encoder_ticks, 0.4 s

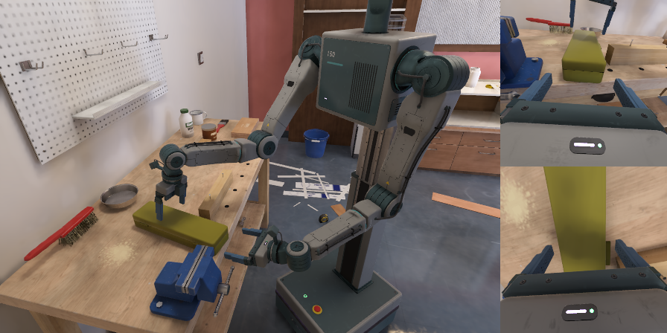R joints 39 -5 63 -8 -93 60, 737 -206 94, 16 -6 -98, -84 -53 -11, 110. L joints 6 -4 78 79 -56 89, 600 29 48, 53 -83 -16, -85 -53 0, 110. Torso joints 926. Camera 909 652 737, -44 -75 -50, -85 52 -3
2495,1996,2767,1962,989,2726,110,2116,2001,2936,2942,1406,3060,110,926

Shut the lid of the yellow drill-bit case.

2549,1983,2677,1904,972,2734,110,2089,2027,3001,2946,1392,3102,110,926
